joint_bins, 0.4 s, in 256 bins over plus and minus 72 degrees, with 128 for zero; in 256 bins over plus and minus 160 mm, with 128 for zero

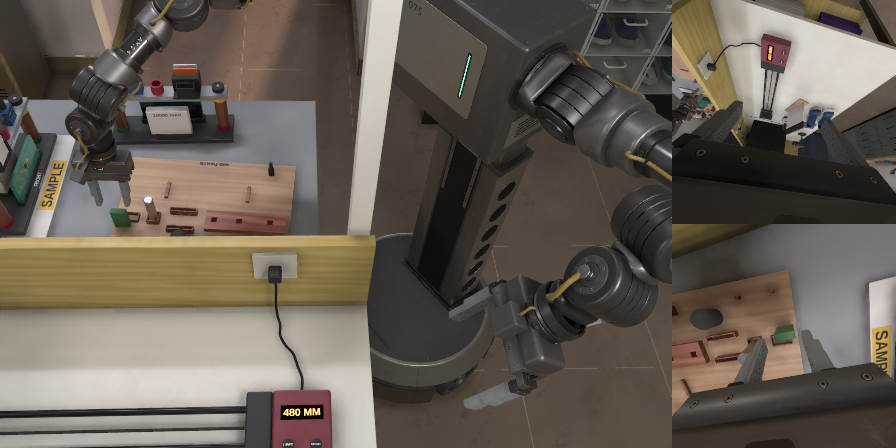R joints 87 24 -126 46 -49 27 -109, 685 -347 103, 11 14 -98, 79 -61 0, 49. L joints 150 74 -124 108 -72 22 95, 499 455 468, 47 -33 -82, 57 82 0, 110. Torso joints 827. Base. Camera 867 605 1226, -38 -44 -81, -79 61 4

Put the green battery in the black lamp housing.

126 127 127 125 129 129 128 114 128 128 128 127 128 128 128 255 128 128 128 128
